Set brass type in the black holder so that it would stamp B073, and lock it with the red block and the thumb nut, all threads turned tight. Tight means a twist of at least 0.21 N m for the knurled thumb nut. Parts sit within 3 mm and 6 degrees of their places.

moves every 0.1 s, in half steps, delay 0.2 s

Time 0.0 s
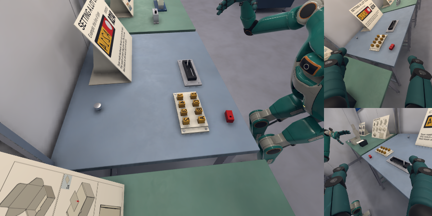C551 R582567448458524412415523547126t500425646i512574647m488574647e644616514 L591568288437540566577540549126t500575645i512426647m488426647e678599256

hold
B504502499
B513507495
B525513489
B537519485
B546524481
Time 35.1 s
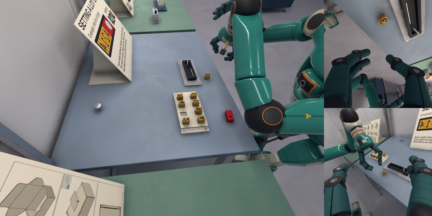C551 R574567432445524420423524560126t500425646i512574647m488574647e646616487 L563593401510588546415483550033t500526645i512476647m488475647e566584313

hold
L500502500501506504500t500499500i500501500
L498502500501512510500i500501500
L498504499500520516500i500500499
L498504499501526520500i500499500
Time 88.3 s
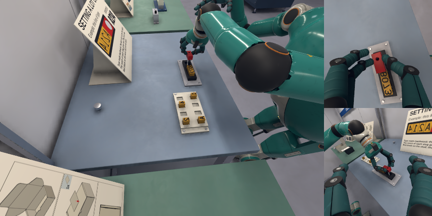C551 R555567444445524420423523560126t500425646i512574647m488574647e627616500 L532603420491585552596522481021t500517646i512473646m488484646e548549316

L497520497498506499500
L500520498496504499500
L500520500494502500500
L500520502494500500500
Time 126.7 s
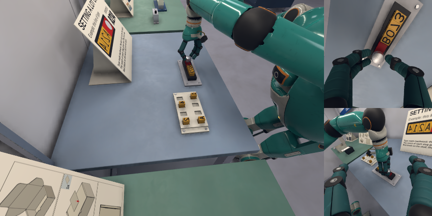C551 R555567444445524420423524560126t500425646i512574647m488574647e627616500 L531609419500600500419500441030t500524645i512477647m488477647e554544348

L500500502498402499500
L500500502500438500500
hold
hold
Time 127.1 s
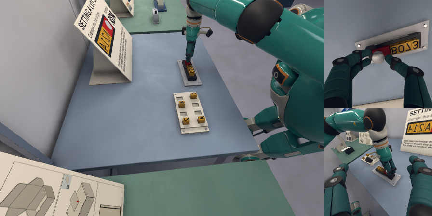C551 R555567444445524420423523560126t500425646i512574647m488574647e626616500 L531609419500600500485500401030t500524645i512477647m488477647e556541350

hold
Lt500496500i500505500m500506500
L501500498
Lt500501500i500505500m500506500
L500500500t500502500i500505500m500506500
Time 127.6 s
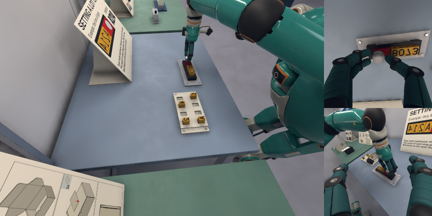C551 R555567444445524420423523560126t500425646i512574647m488574647e626616500 L531609419500600500494500400030t500524645i512478647m488477647e556540349

Li500505500m500501499
Li500505500
Li500502500
Lt500489497i500508497m500511497
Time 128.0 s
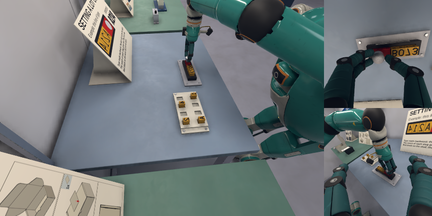C551 R555567444445524420423524560126t500425646i512574647m488574647e626616500 L531609419500600500494500400023t500524645i512485647m488482647e556540349

L500500500500504500500t500478491i500517492m500520493
L500500498500512500500t500469484i500525487m500527488
L500500498500538500500t500475488i500519491m500522490
L500500498500574502500t500479491i500515493m500519492
L498498499500598502500
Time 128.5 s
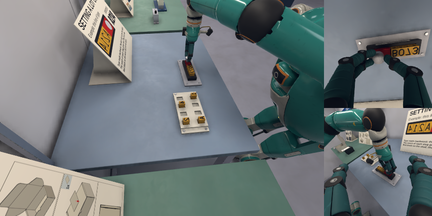C551 R555567444445524420423524560126t500425646i512574647m488574647e626616500 L531609419500600500490500401017t500520644i512488646m488484646e556540349

L498498499500606502500
L498500499500606502500t500478491i500516493m500520492
L498498499500606502500t500475488i500519491m500523490
L496498499500606500500t500472486i500521490m500525488
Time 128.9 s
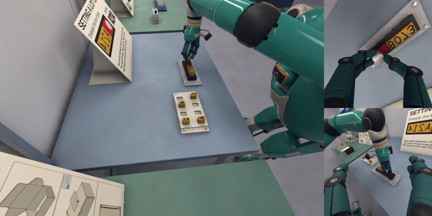C551 R555567444445524420423524560126t500425646i512574647m488574647e626616500 L531609419500600500430500428018t500520644i512487646m488484646e555543348

L496500499500606500500t500471485i500522489m500526487
L496498501500606502500
L496498501500606502500m500527487
L498498500502606501500
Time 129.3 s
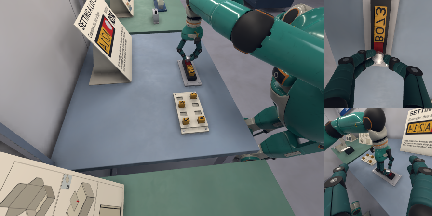C551 R555567444445524420423523560126t500425646i512574647m488574647e626616500 L531609419501600500400501500017t500520644i512488646m488484646e554546347

L498498500502608501500
L499498502500608502500
L499498502500606502500
L499498502502606501500
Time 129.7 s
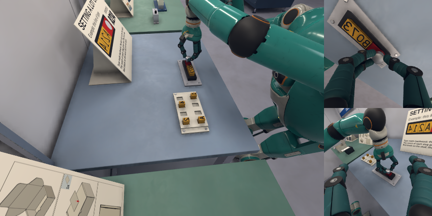C551 R555567444445524420423524560126t500425646i512574647m488574647e626616500 L531609419501600500431500572017t500520644i512488646m488484646e553549347

L499498502502606501500e500502498
L500498502502606501500
L500498502500606502500
L500498502500608502500
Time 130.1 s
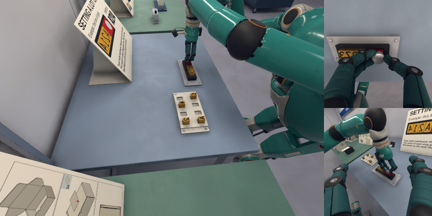C551 R555567444445524420423523560126t500425646i512574647m488574647e626616500 L530609419500600500504500600017t500520644i512488646m488484646e552551348

L500498502502608500500t500473487i500519491m500525488
L502498500502606500500t500479491i500515494m500521491
L502498500502606501500t500476489i500518492m500524489
L502498500500606502500t500480491i500514494m500520491
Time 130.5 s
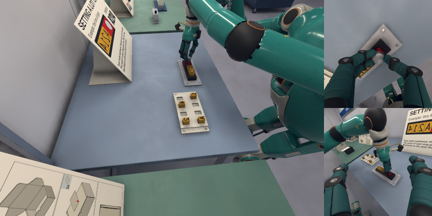C551 R555567444445524420423524560126t500425646i512574647m488574647e626616500 L530609420500600500575500566017t500520644i512488646m488484646e552553348

L502498500500606500500
L501498498500606500500t500478490i500515493m500521490
L501498498502606501500t500475488i500518492m500524489
L501498498502606501500t500472486i500520490m500526487
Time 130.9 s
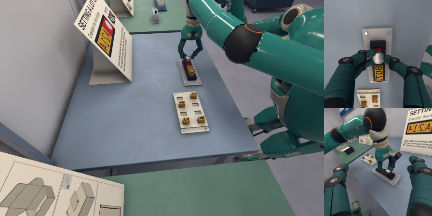C551 R555567444445524420423524560126t500425646i512574647m488574647e626616500 L531609420500600500600500491017t500520644i512488646m488484646e552555348

L501498496500606500500t500471485i500521490m500527487
L499498496500584500500
L499498496500540500500
hold
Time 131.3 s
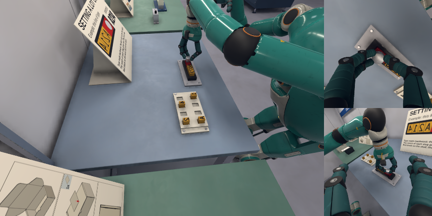C551 R555567444445524420423524560126t500425646i512574647m488574647e626616500 L531609420500600500563500422017t500520644i512488646m488484646e551556348

hold
L500498498t500478490i500516493m500521491
L500498498500496500500t500492497i500506498m500508497
L500498498500492500500t500501500i500499500m500499500
L500500498498482500500t500502500i500498500m500498500
